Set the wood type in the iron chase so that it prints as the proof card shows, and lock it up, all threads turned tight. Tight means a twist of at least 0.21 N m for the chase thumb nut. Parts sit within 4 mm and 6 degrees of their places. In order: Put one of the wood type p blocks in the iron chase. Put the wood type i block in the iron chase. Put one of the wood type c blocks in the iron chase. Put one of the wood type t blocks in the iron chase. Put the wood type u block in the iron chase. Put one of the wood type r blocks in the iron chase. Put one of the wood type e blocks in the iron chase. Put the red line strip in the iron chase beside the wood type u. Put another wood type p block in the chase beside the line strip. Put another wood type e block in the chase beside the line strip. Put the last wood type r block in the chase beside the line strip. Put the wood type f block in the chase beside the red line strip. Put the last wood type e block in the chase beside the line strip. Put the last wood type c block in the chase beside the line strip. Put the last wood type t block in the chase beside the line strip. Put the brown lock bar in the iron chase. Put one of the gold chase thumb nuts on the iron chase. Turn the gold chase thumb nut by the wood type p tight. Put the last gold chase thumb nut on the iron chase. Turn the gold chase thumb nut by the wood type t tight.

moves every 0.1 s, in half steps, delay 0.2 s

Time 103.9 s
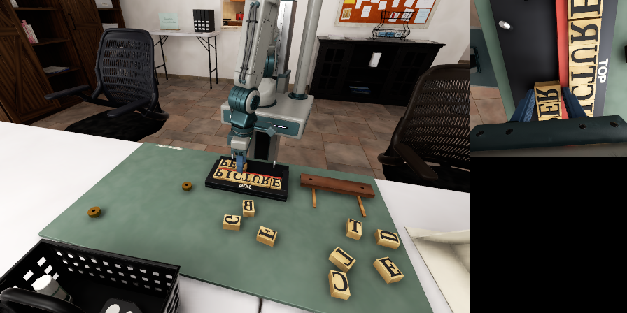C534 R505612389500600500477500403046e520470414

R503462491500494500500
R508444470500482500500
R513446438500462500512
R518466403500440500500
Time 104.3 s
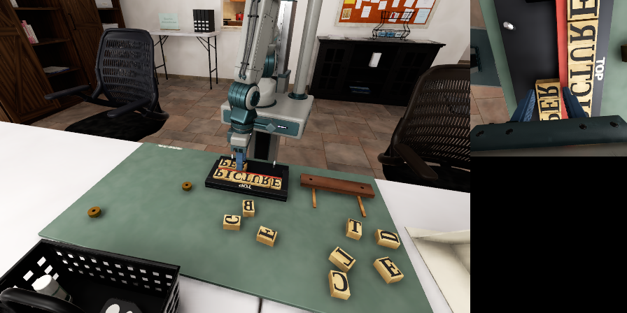C534 R505606388500600500480500402046e523466419

R523490378500424500500
R527500370500418500500
R528504371500420500500
R527506370500420500500
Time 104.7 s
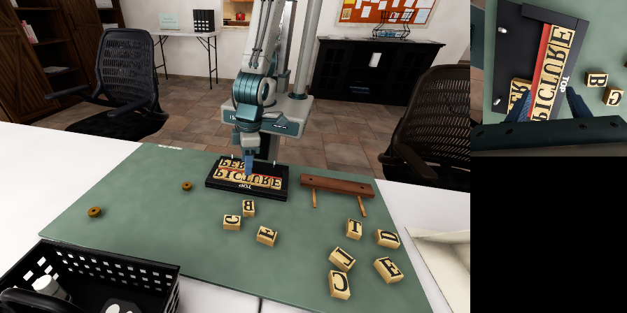C534 R509600371500600500516500401058e525468417

R527512370500420500500
R527518370500420500500
R524522387498430501500
R518528417497448499500
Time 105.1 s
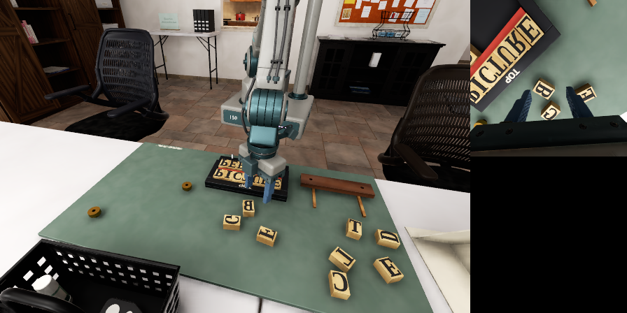C534 R515601345500600501567500426058e524479404

R510524452499470498500
R504514481499488498500
hold
hold
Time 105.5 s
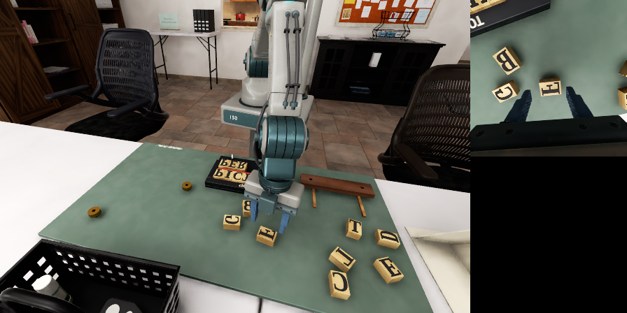C534 R519607326500600501591500458058e522492394

hold
hold
R497518499
R497536499
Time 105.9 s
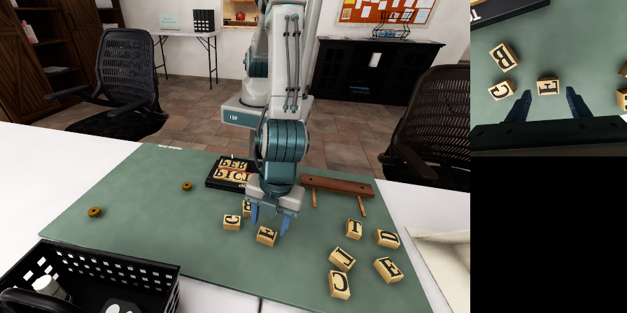C534 R519607326501600500591499458058e522492394

R499538498
R502524499
R500512500
R500506500498500501460
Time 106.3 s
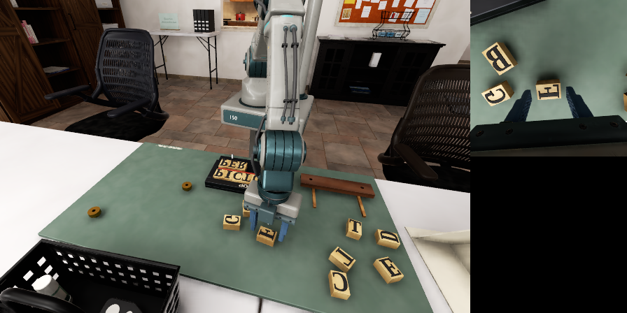C534 R519613326501600500591499458058e522496391

R500500500498500501460
R500498500500500500460
R500500500500500500490
R500500500500500500490
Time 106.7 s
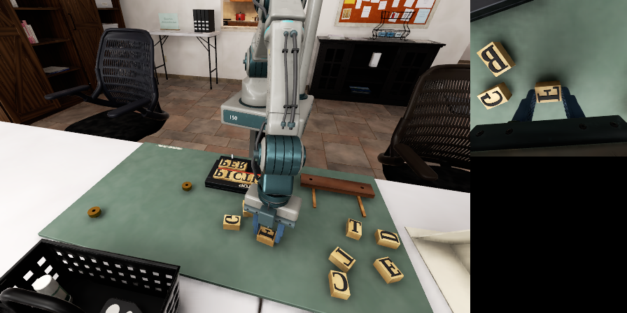C534 R519614326500600499591500458041e522496391

R500488500500500500490
R498470504500502500500
R497438521500512500500
R497416546500528500500
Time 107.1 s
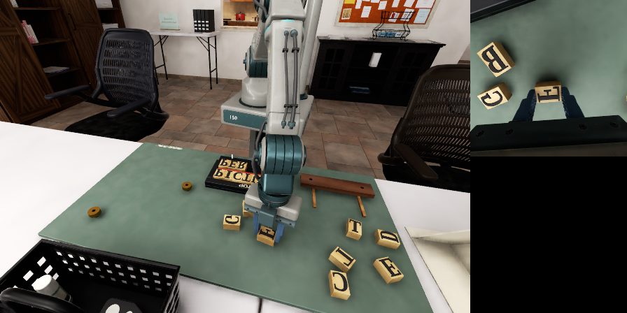C534 R519613326500600500591500458041e522496391

R494428579500550500500
R491462611502568499500
R489488626502578499500
R491494628502582499500
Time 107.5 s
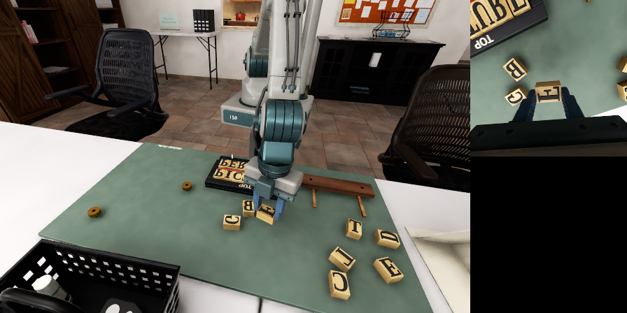C534 R518600334500600499581499442041e524483401

R489498626502582499500
R489500626500580500500
R488506627501580502500
R490512623503576501500
